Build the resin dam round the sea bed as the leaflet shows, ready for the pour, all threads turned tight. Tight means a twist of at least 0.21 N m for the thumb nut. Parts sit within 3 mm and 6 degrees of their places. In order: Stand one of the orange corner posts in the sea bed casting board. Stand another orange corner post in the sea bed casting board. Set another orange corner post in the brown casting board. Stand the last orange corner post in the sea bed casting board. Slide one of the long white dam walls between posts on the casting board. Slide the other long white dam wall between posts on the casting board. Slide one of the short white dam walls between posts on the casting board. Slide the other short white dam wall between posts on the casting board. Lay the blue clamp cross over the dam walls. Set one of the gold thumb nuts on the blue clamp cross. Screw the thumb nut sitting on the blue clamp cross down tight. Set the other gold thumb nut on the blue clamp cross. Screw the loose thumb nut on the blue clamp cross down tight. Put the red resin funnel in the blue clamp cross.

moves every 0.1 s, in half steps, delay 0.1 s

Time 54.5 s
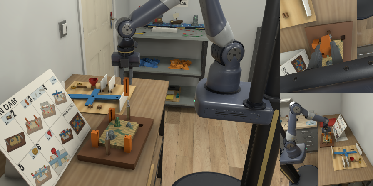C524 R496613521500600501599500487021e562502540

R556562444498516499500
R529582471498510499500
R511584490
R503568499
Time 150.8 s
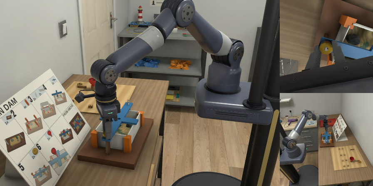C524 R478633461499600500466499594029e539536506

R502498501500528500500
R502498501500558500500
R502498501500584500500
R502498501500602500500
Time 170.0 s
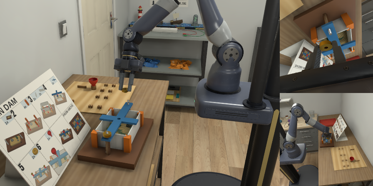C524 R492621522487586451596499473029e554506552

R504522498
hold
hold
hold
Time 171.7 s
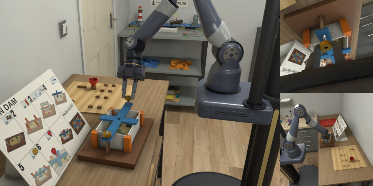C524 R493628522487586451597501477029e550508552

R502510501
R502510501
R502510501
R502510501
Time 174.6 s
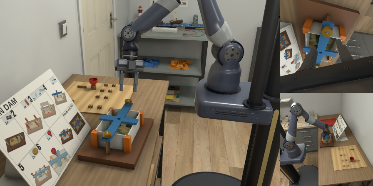C524 R493619522495593462594517530047e556505549

R502500504517446514500
R503500502517444511500
R502500501518444509500
R501500503519444510500
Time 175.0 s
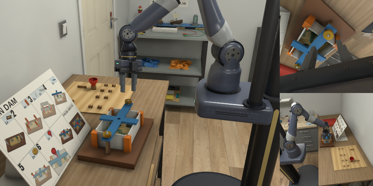C524 R494619522500597476567518572047e556505546

R502500504518444509503
R502500504517444507500
R501502506520444506500
R499506504518448505500
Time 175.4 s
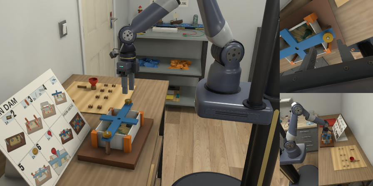C524 R493620523501600490529509595050e556506542

R501512503515454503500
R502522501509472501500
R503528502
R502520504
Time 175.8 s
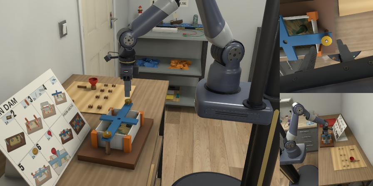C524 R493623523500600500502500600050e553508540

hold
R502498501
hold
R502500501500500500494
R502512501
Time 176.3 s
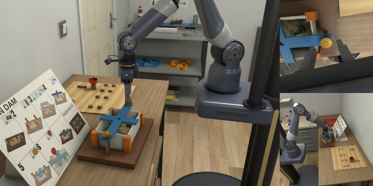C524 R493625523500600500503500600050e552508540

R503526499501500503500
R503532499
R502528501
R502516501
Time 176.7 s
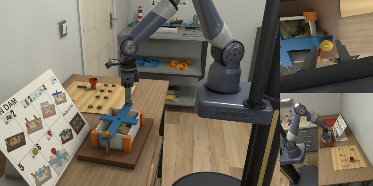C524 R493631523499600500503500600044e549510539

hold
hold
R502498501500502500460
R501498503500502500460
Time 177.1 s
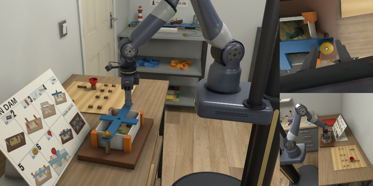C524 R493632523499600500503500600044e549511538

R501500503500500500460
R502500501500500500466
hold
hold
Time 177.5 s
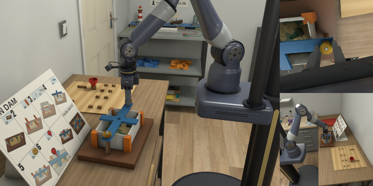C524 R493632523499600500504500600028e549511538

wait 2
R502500501500526500500
R502500501500558500500
R502500501500584500500
R502500501500600500500
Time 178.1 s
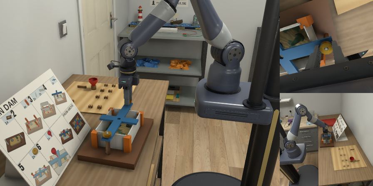C524 R493632523499600500540500592028e549511538

R502500501502610501500
R502500501503612499500
R503500499501610498500
R503500499500610500500
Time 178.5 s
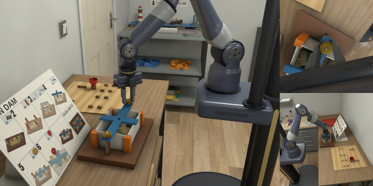C524 R493632523500600501590500543028e549511538

R502500501500610500500
R502500501501612498500
R502500501501612498500
R502500501500610500500
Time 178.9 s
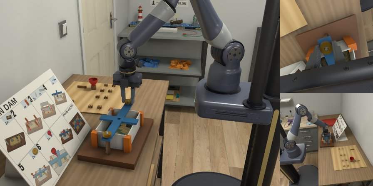C524 R493632523501600501588500453028e548511538

R502500501500610500500
R502500501500610500500
R502500501500612500500
R502500501501610498500
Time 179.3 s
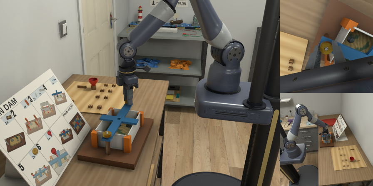C524 R493632523501600500526499403028e548511539

R502500501503612499500
R502500501502612501500
R502498501502612501500
R502498501500608500500
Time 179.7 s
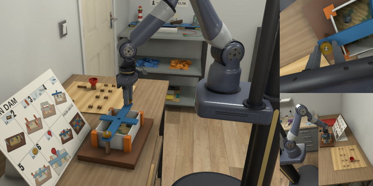C524 R493633523501600499446500416028e548511539

R502498501500610500500
R502498501501612498500
R502498501501612498500
R502500501501610498500
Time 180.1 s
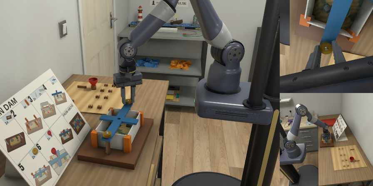C524 R493633523500600499401500483028e548511539

R502498501501610498500
R502498501500610500500
R502498501502608501500
R502498501501600498500
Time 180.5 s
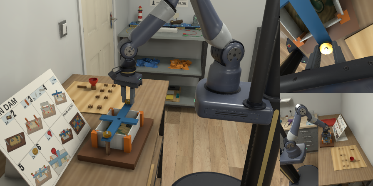C524 R493633523499600499420500560028e549511539

R502498501500578500500
R502498501502552501510
R502498501500528500509
hold
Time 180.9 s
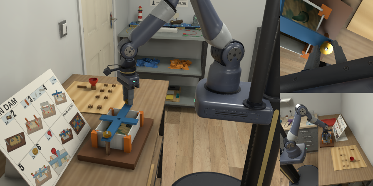C524 R493632523499600500452500588038e549511539

hold
R502500501500494500500
R502500501500472500500
R502500501500444500500
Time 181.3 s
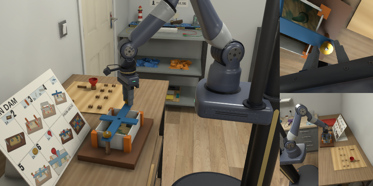C524 R493633523500600500445500584037e548511539

R502498501499418502500
R502498501499400502500
R502498501500390500500
R502500501498388499500
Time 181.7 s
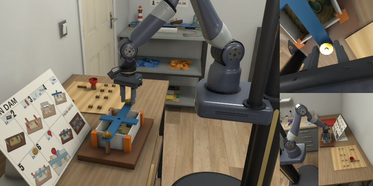C524 R493633523500600500404500529037e548511538

R502500501498390499500
R503498502497390501500
R502498501499390502500
R501498503499390502500
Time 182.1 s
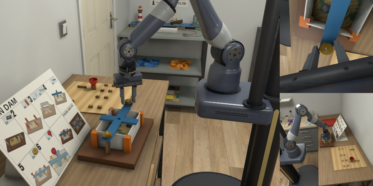C524 R493633523500600499414500449037e548511539

R502498501500390500500
R503498502498388499500
R502500501498388499500
R501500503500390500500
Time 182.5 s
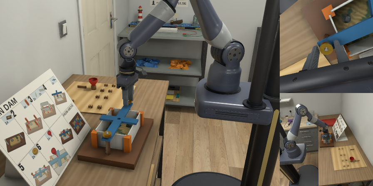C524 R493633523501600499480500402037e548511539

R502498501500390500500
R502498501497390501500
R502498501497390501500
R503498502500388500500
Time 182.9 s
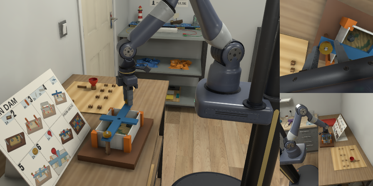C524 R493633523501600500558499419037e548511538

R502498501500390500500
R502500501500390500500
R501500503497390501500
R502498501497390501500
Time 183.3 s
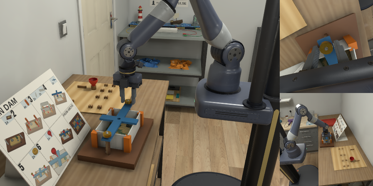C524 R493633523501600501599499488037e548511538

R502498501499388502500
R502498501500388500500
R501498503500390500500
R502498501499390502500
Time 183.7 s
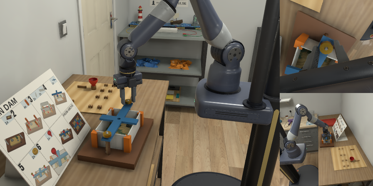C524 R493633523500600501576499565037e548511538

R502500501497392501500
R502500501498398499500
R502498501500420500500
R502498501500448500487
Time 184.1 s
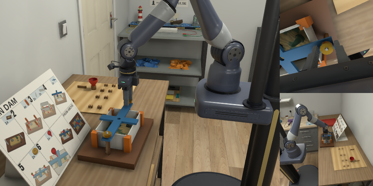C524 R493633523499600500515500599037e548511538

R502498501500474500500
hold
R502498501
R502498501499500502500
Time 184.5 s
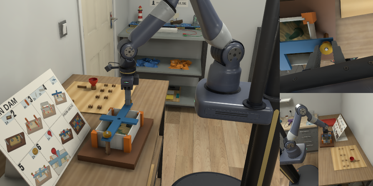C524 R493633523500600501503499600028e548511538

R502498501499500502496
hold
hold
R502498501500528500500
R502498501500558500500
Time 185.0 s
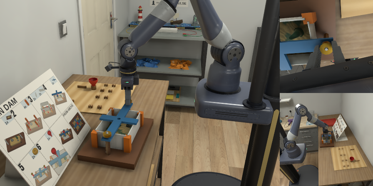C524 R493633523499600500505500600027e549511538

R502498501500584500500
R502498501500600500500
R502498501501608498500
R502498501501610498500
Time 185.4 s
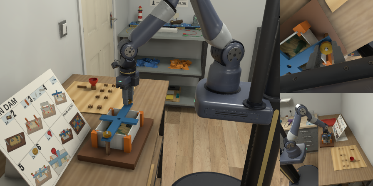C524 R493633523499600500565500576027e548511538

R502498501502610501500
R502498501502610501500
R502498501501612498500
R503498499501612498500
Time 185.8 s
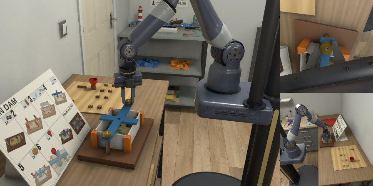C524 R493633523500600501600500503027e548511538

R503498499501610498500
R503500499500610500500
R502498501500612500500
R502498501500612500500
